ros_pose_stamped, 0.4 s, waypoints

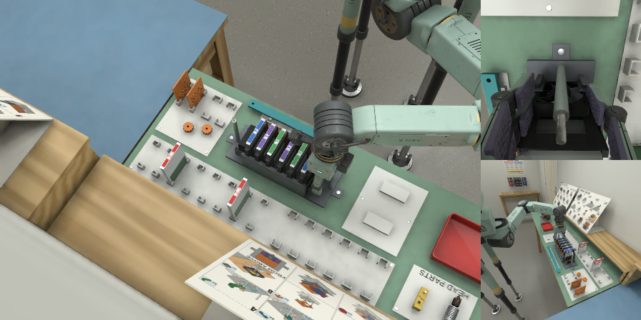R 610 -42 59, 0 0 -100, 99 -14 0, 59. Base. Camera 1029 35 1146, -33 -22 -92, -39 92 -9
pose: {position: {x: 0.6102, y: -0.0419, z: 0.0593}, orientation: {x: -0.756, y: -0.654, z: 0.001, w: 0.001}}
gripper: {position: 0.0586}
base: {forward: 0.0000, left: 0.0000, turn_left: 0.000}

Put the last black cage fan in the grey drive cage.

pose: {position: {x: 0.6102, y: -0.0420, z: 0.0564}, orientation: {x: -0.757, y: -0.654, z: 0.001, w: 0.000}}
gripper: {position: 0.0739}
base: {forward: -0.0001, left: 0.0000, turn_left: 0.000}
